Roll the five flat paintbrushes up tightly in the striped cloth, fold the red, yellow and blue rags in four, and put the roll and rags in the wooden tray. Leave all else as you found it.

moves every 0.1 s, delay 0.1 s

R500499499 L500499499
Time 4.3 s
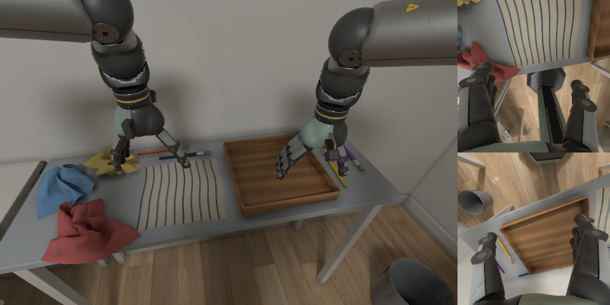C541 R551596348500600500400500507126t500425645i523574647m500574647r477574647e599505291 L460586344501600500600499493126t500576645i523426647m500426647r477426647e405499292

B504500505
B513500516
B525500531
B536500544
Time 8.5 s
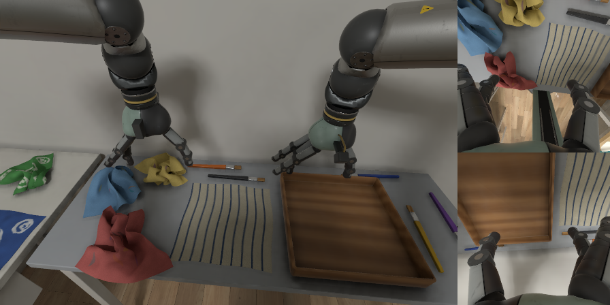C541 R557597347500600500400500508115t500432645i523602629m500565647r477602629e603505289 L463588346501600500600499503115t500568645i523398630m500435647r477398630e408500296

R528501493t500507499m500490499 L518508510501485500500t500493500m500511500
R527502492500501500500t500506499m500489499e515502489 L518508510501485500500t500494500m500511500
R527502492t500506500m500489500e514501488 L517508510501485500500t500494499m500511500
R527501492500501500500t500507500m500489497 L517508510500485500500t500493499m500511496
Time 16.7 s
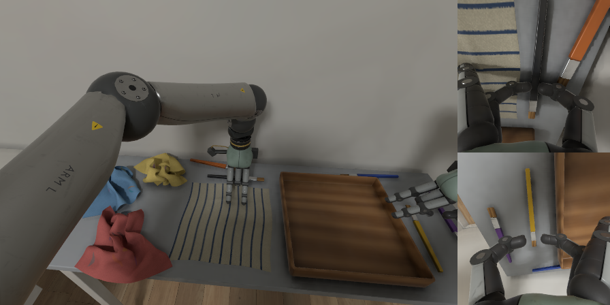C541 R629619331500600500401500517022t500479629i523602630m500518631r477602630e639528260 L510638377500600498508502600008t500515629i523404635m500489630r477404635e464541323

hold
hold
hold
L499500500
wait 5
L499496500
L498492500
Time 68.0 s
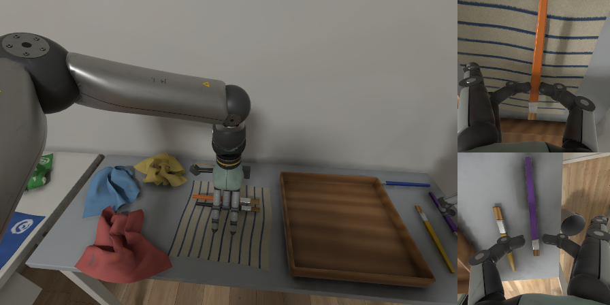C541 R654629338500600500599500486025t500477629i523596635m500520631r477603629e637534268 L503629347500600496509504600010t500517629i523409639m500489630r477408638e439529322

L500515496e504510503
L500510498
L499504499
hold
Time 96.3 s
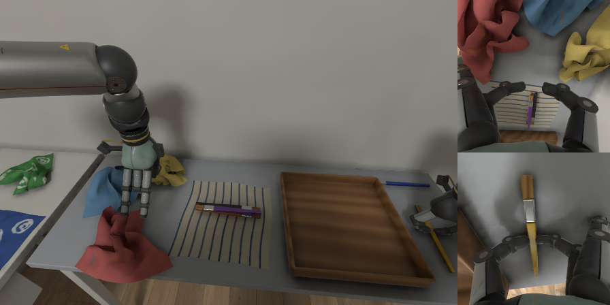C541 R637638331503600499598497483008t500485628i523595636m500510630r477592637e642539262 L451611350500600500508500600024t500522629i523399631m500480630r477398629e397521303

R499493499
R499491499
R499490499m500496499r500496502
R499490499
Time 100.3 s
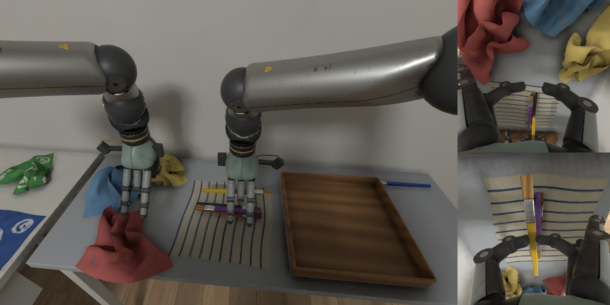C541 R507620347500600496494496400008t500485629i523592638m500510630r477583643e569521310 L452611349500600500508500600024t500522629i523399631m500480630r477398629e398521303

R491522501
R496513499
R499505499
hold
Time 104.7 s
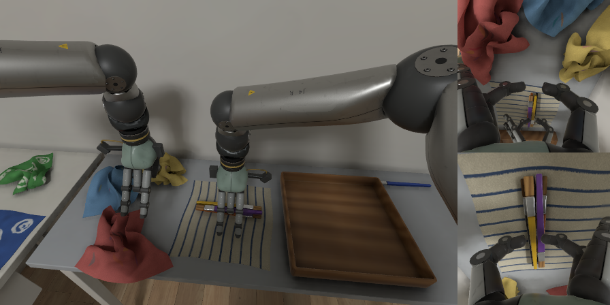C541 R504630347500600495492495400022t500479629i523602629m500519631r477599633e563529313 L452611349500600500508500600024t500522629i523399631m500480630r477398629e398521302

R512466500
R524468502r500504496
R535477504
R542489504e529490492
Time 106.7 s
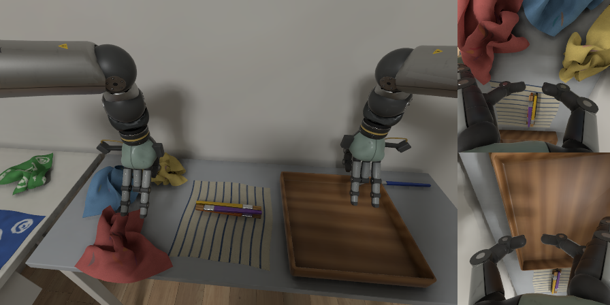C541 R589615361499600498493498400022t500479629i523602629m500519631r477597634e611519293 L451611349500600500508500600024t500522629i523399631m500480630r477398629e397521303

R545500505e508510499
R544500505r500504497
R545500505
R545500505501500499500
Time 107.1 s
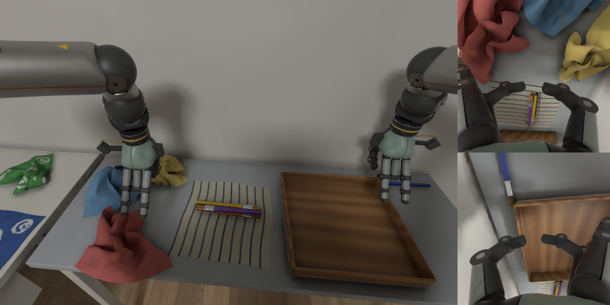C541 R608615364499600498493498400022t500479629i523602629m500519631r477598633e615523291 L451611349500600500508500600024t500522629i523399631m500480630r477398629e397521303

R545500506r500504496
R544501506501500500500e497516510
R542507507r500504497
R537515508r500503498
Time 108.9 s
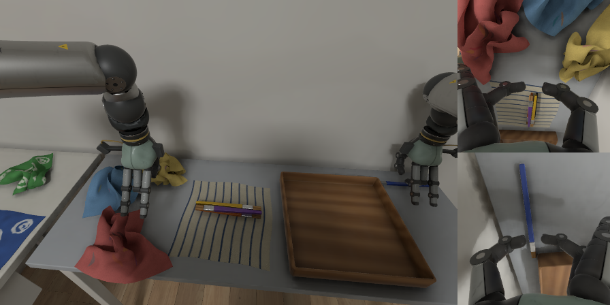C541 R637629371500600498493498400022t500479629i523602629m500519631r477601631e608542303 L451611349500600500508500600024t500522629i523399631m500480630r477398629e397521302

hold
R498502498
R498504499
R499508500501499500500
R499511501502499500500
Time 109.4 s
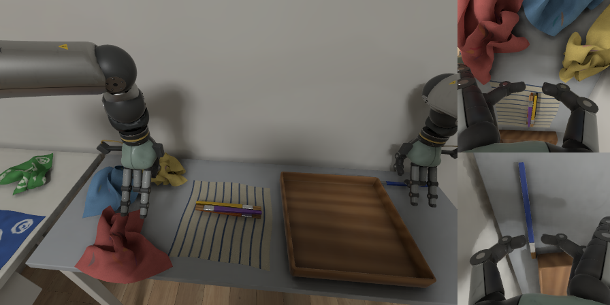C541 R636630372500600498493498400022t500479629i523602629m500519631r477601631e608543303 L451611349500600500508500600024t500522629i523399631m500480630r477398629e397521303

R499513500
R499512500501500500500
R499509500e497511504
R499505498e497511504
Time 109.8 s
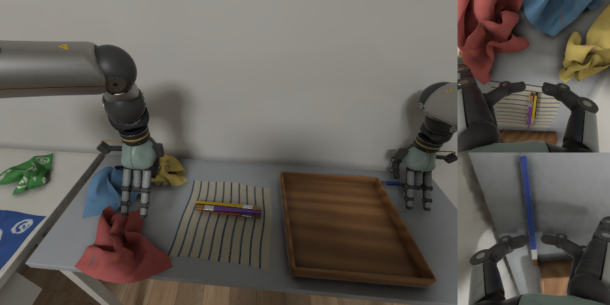C541 R636635373500600499494499400022t500479629i523602629m500519631r477601630e608546303 L451611349500600500508500600024t500522629i523399631m500480630r477398629e397521302

Re498508504
hold
hold
hold
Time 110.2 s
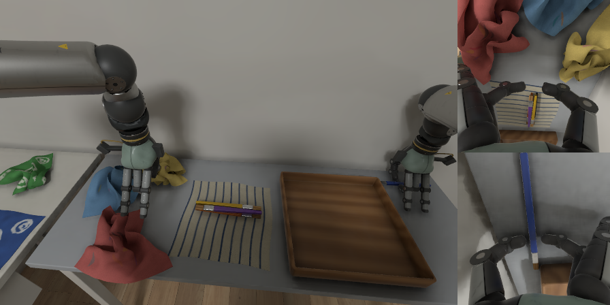C541 R636637373500600500494500400022t500479629i523602629m500519631r477601630e609548303 L451611349500600500508500600024t500522629i523399631m500480630r477398629e397521302

R499500498
hold
R499501498
hold
R499500498
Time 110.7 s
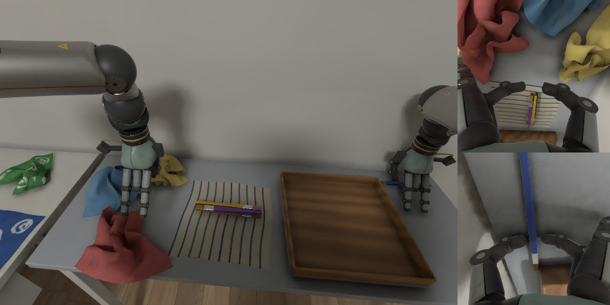C541 R636637373500600500494500400022t500479629i523602629m500519631r477601630e608548303 L451611349500600500508500600024t500522629i523399631m500480630r477398629e397521302

R499500498
hold
R499500498
R499500498
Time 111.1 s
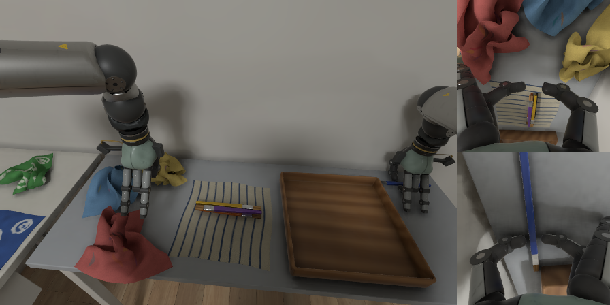C541 R636638373500600500494500400022t500479629i523602629m500519631r477601630e608549303 L451611349500600500508500600024t500522629i523399631m500480630r477398629e397521302

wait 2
Rt500503500m500497500r500501499
Rt500505500m500495500
Rm500495500
R499500498t500504500m500495500r500502498
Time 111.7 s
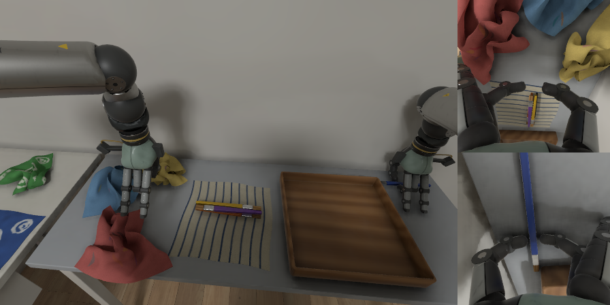C541 R636638373500600500494500400016t500482629i523602629m500516631r477600631e608549303 L451611349500600500508500600024t500522629i523399631m500480630r477398629e397521302

Rt500503500m500495500
Rt500503500m500495500
Rt500503500m500495500
Rt500500499m500498499
Rt500501498i500497502m500496497r500499500
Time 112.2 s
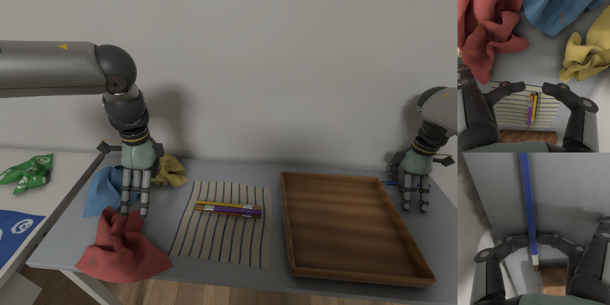C541 R636638373500600500494500400008t500485629i523602629m500511631r477600632e608549304 L451611349500600500508500600024t500522629i523399631m500480630r477398629e397521303

Ri500494505r500496503
R499500498t500503499i500494505m500495498r500495504
Ri500494505r500495504
Ri500494505r500495504
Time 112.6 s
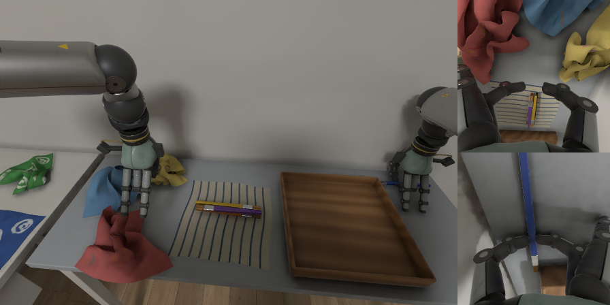C541 R636638373500600499494499400007t500485628i523598633m500510630r477597634e608549304 L451611349500600500508500600024t500522629i523399631m500480630r477398629e397521303

Ri500494505r500495504
hold
hold
R500500500
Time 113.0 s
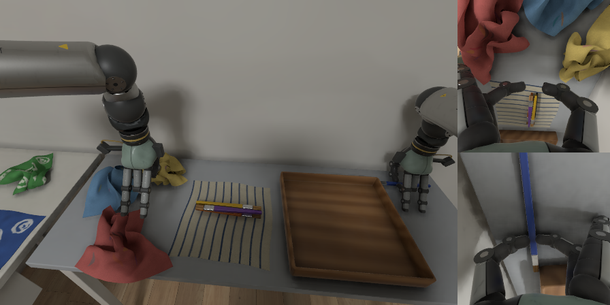C541 R636638372500600498494498400007t500485628i523596635m500510630r477596635e607549304 L451611349500600500508500600024t500522629i523399631m500480630r477398629e397521303

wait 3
R499497500
R499493500
R500491499
R500490498
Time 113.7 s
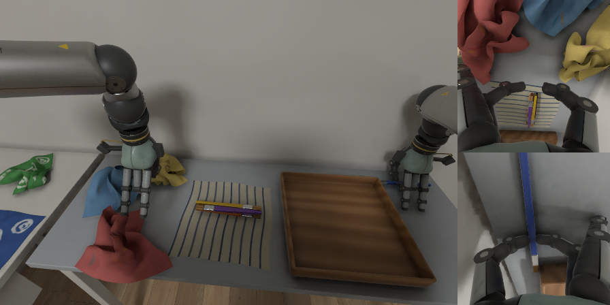C541 R636637373500600499494499400007t500485628i523593637m500510630r477593637e608548304 L451611349500600500508500600024t500522629i523399631m500480630r477398629e397521302

R500489498
R499490498
hold
R499498498
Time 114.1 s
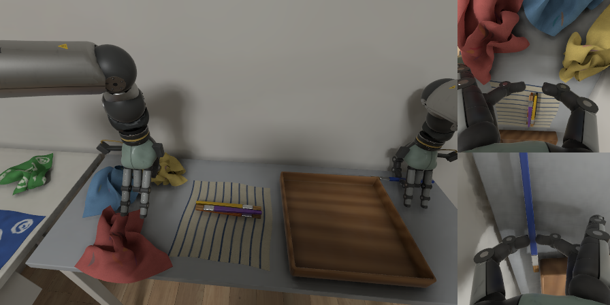C541 R636633373500600500494500400007t500485628i523592638m500510630r477592638e609545303 L451611349500600500508500600024t500522629i523399631m500480630r477398629e397521302

hold
hold
R499494497
R499488497
R500477497
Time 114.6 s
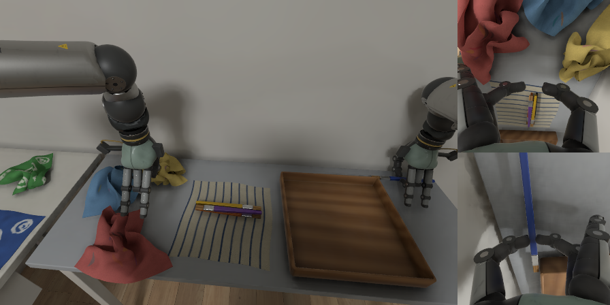C541 R636632372500600499494499400007t500485628i523592638m500510630r477592638e609545303 L451611349500600500508500600024t500522629i523399631m500480630r477398629e397521302

R498468496
R488464494
R476467492
R466477490
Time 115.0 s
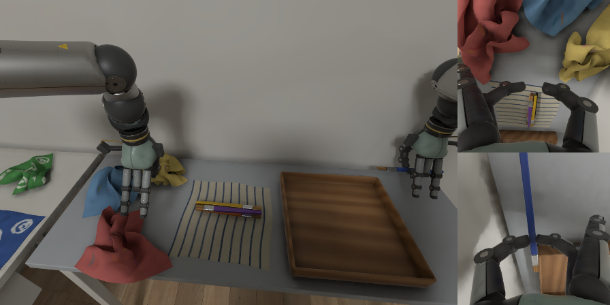C541 R635620372500600500494500400007t500485628i523592638m500510630r477592638e609537300 L451611349500600500508500600024t500522629i523399631m500480630r477398629e397521302

R458489489
R454496489
R453498491e501491496
R453499491e496489499
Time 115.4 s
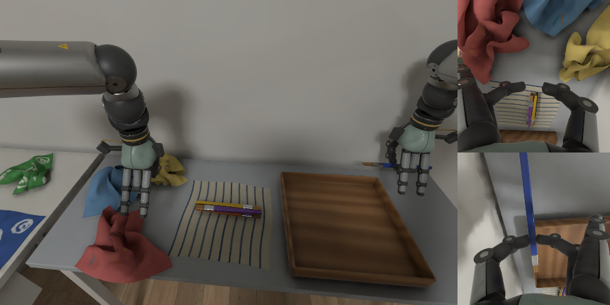C541 R618614368500600500493500400007t500485628i523592638m500510630r477592638e616529294 L451611349500600500508500600024t500522629i523399631m500480630r477398629e397521303

R453500490499500500500
R454500490
R453500491e491494505
R454500491e487490506
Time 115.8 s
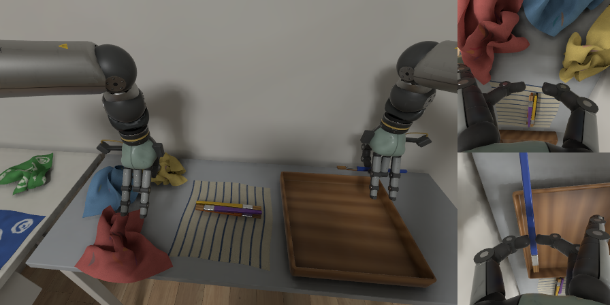C541 R598614364500600499493499400007t500485628i523592638m500510630r477592638e615526293 L451611349500600500508500600024t500522629i523399631m500480630r477398629e397521303

R454499490e486492507
R455499490
R455499491
R454500491
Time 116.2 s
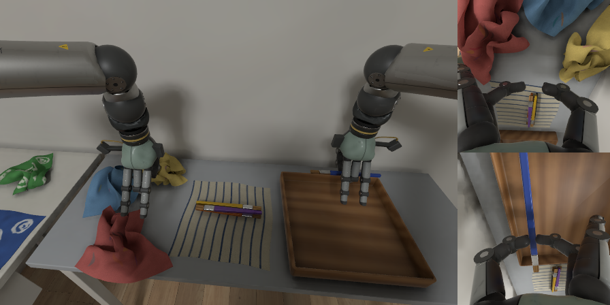C541 R578614360500600499493499400007t500485628i523592638m500510630r477592638e610522295 L451611349500600500508500600024t500522629i523399631m500480630r477398629e397521303

R453499491e477492511
R454499491499501500500e473490511
R455499491e474496512
R454500490e475500513
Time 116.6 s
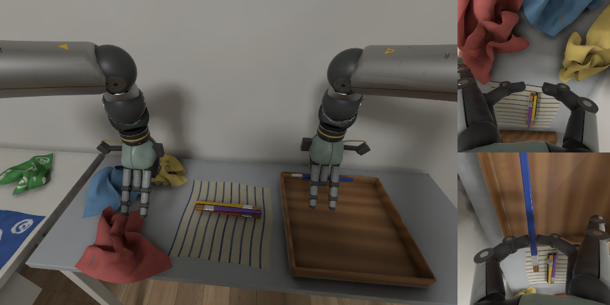C541 R558614356500600498492498400007t500485628i523592638m500510630r477592638e601520299 L451611349500600500508500600024t500522629i523399631m500480630r477398629e397521303

R455500491
R455500491
R455500491
R454499490
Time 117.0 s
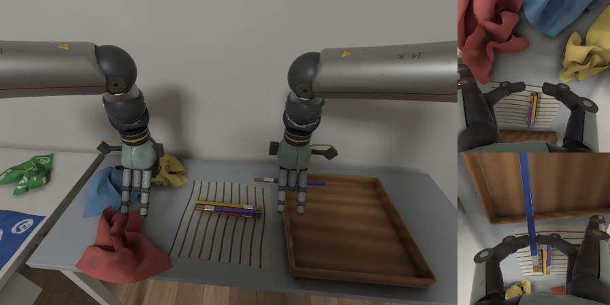C541 R537615352500600498492498400007t500485628i523592638m500510630r477592638e590520304 L451611349500600500508500600024t500522629i523399631m500480630r477398629e397521303

R455499491
R455500491e465500508
R455502491e460494504
R457507492499500500500e460499504
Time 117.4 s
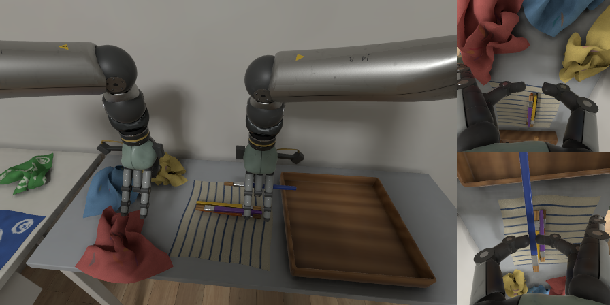C541 R517615348500600497492497400007t500485628i523592638m500510630r477592638e577520308 L451611349500600500508500600024t500522629i523399631m500480630r477398629e398521303

R461514493e464510507
R472523495e475517508
R485527498500500501500
R493523499
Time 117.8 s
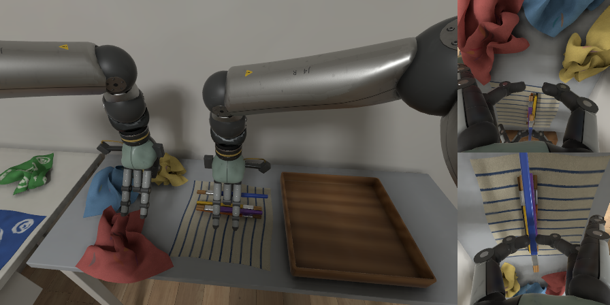C541 R501621345501600496492496400007t500485628i523592638m500510630r477592638e562523310 L452611349500600500508500600024t500522629i523399631m500480630r477398629e398521303

R497514500
R500506499
hold
R501499499
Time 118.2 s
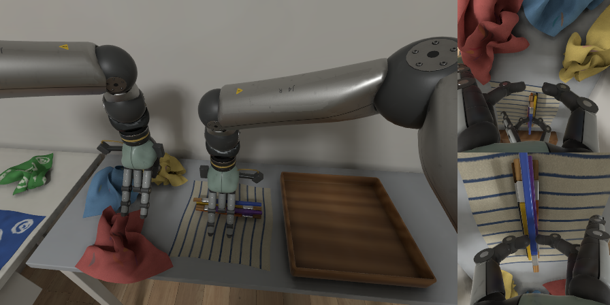C541 R498629345500600496492496400007t500485628i523592638m500510630r477592638e559527312 L452611349500600500508500600024t500522629i523399631m500480630r477398629e398521303

hold
hold
R501501499
R502504499
R503507499
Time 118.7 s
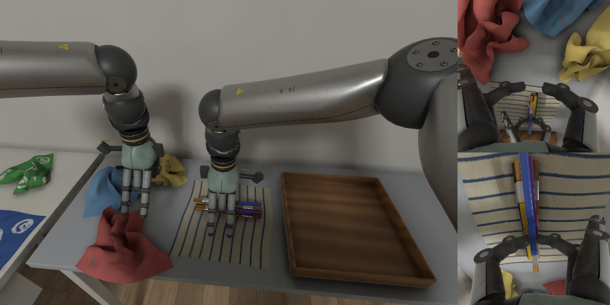C541 R498629345500600496492496400007t500485628i523592638m500510630r477592638e559528312 L452611349500600500508500600024t500522629i523399631m500480630r477398629e398521303

R503508499
R502507499i500499501m500495497
R502505499
R501502499
